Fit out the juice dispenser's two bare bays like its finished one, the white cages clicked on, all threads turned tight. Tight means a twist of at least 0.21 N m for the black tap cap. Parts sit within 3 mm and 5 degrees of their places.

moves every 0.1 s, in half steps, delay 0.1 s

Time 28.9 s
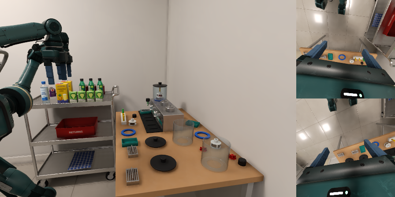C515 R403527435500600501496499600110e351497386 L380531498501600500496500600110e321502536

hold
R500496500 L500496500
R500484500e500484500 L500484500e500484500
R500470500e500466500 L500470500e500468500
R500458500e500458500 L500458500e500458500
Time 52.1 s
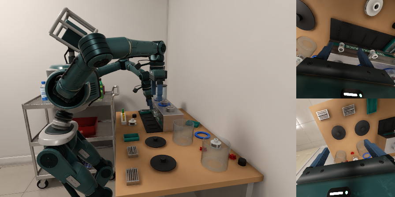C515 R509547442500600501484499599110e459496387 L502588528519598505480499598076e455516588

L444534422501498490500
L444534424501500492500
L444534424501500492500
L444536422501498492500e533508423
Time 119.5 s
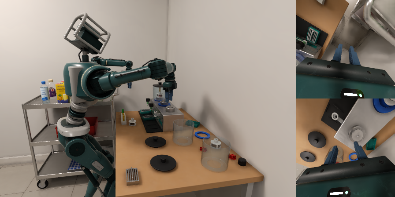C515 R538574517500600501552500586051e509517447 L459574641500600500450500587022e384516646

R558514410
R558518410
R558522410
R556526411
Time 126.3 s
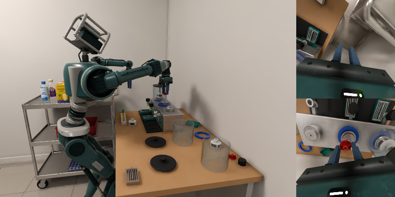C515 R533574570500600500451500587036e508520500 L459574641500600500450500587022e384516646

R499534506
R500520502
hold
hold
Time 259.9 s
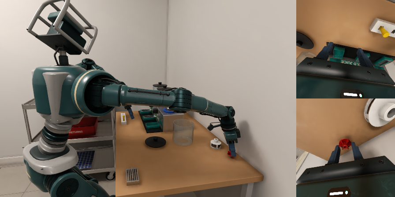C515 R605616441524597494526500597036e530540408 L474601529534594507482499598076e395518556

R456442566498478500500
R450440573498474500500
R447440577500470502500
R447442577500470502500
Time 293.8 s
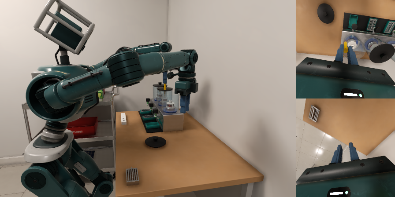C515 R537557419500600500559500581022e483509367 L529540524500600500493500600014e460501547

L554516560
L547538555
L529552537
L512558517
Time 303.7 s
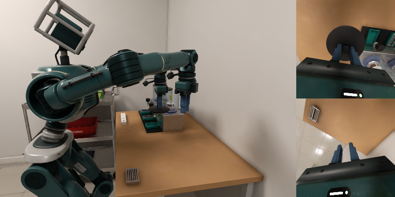C515 R537557419500600500559500581022e483509367 L518567491500600500492500600025e465506543

L534428568
L537432572
L537438576
L538444580
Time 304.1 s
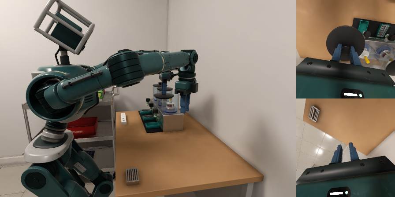C515 R537557419500600500559500581022e483509367 L527551509499600499492501600025e462503545

L540452584
L543462585e506498487
L543478585e512504480
L540494580502500498500
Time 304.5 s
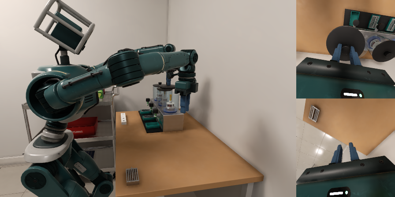C515 R537557419500600500559500581022e483509367 L534543526499600499492501600025e463503543

L529524559
L516546536
L508548517
L502536504
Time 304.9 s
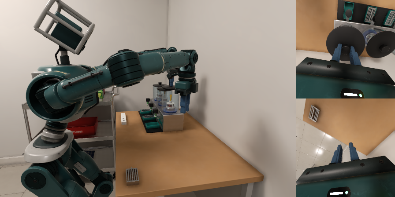C515 R537557419500600500559500581022e483509367 L539551535500600500492500600025e465509544

L500518498
L500506498
hold
hold
hold
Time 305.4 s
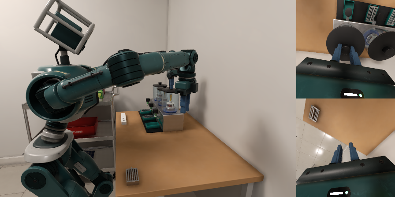C515 R537557419500600500559500581022e483509367 L539554535500600500492500600025e465510545

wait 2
L500512500
L500524500
L498526500
L498520500
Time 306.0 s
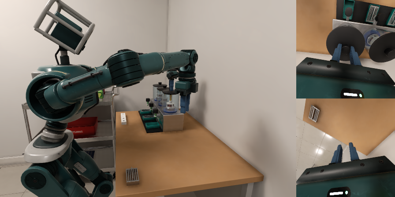C515 R537557419500600500559500581022e483509367 L539558535500600500492500600025e465511546

hold
hold
hold
L502504500502500500521
hold
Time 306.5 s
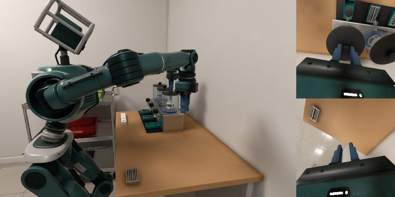C515 R537557419500600500559500581022e483509367 L539559535500600500492500600030e465512546

hold
L500500500
hold
hold
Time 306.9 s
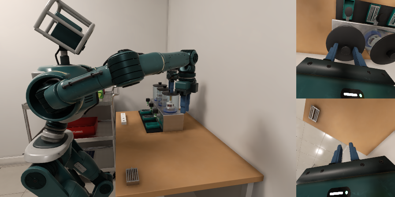C515 R537557419500600500559500581022e483509367 L539559535500600500492500600046e465512546

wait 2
L500478500
L500456498e500478484
L495446489e498472482
L489450475500502500476e495474491
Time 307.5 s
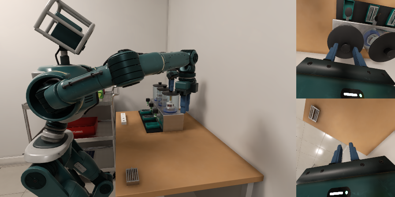C515 R537557419500600500559500581022e483509367 L539553535500600500492500600046e465508544

L478472448500512496500e483476512
L469498425499524492500e475480525
L461518414499530490500e477488527
L461530408499534490500e485496522
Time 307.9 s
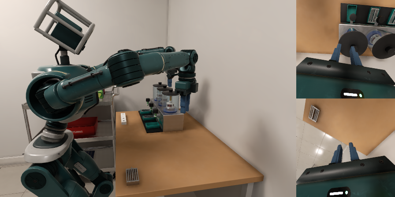C515 R537557419500600500559500581022e483509367 L532550519505600500507500600022e461504548

L461538408497534490500e492502515
L461542408495534491500e497504508
L461540408495534491500
L458540406495534491500
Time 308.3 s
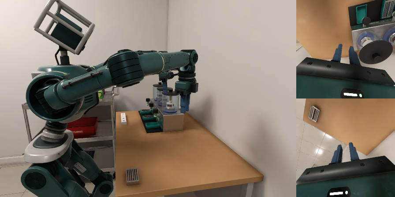C515 R537557419500600500559500581022e483509367 L525557501512599496530500595022e460505550

L459540408495534491500
L461538408493534491500e514508484
L461540408493532491500e517508478
L458540406493532491500e521512473
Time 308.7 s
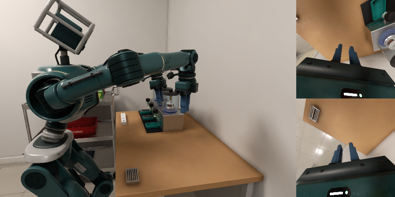C515 R537557419500600500559500581022e483509367 L516566481518598489554500584022e463507546

L458538406491534493500e522514469
L459538408491534493500e524516465
L459538408491534493500e525518461
L458538406491534493500
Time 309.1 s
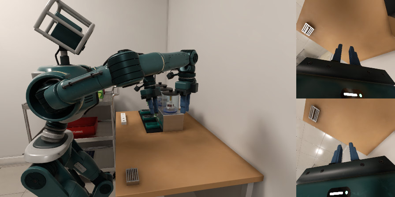C515 R537557419500600500559500581022e483509367 L507575460520596478573500568022e468510538

L458538406489534493500
L456540407489532495500
L459540408489532495500e523528443
L459538408489534495500e521530439
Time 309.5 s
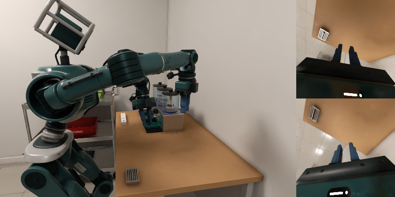C515 R537557419500600500559500581022e483509367 L498584439517593467588501547022e474516527

L457538409489534495500e519538441
L457542409487532495500e517546438
L459550414488530497500e512548436
L462558422492524499500
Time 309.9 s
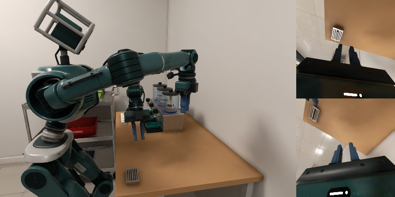C515 R537557419500600500559500581022e483509367 L489593418510589456597500523022e478526513

L470564439494514499500
L481568460
L492556483
L498540496
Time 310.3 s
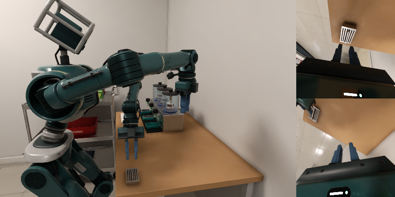C515 R537557419500600500559500581022e483509367 L483608406506588452599500514022e478536503

L500520502
hold
hold
hold
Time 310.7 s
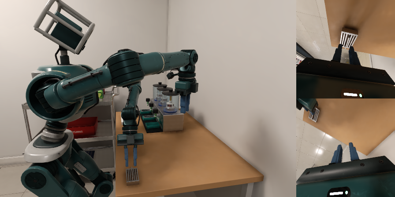C515 R537557419500600500559500581022e483509367 L483611406507588452599500514022e478537503

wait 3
L504514498500498500500e499502494
L506528497500496500500e499510490
L504530498
L502524500
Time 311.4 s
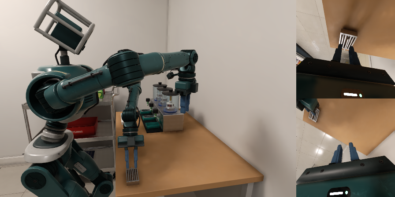C515 R537557419500600500559500581022e483509367 L484615406508588453599500516022e478539501

hold
L500504500
hold
L500502500502500500478
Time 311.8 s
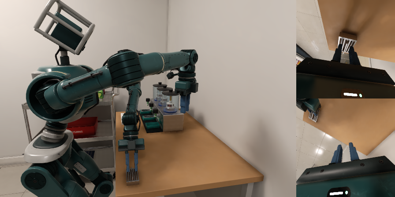C515 R537557419500600500559500581022e483509367 L484617406507588452599500516022e478541501

hold
L500500500500500500500
hold
hold
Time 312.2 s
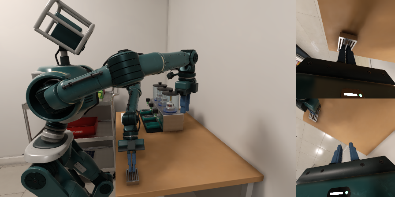C515 R537557419500600500559500581022e483509367 L484618406508588453599500516003e478541501

hold
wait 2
L500480502
L501460510500498500500
L504450532500488500500
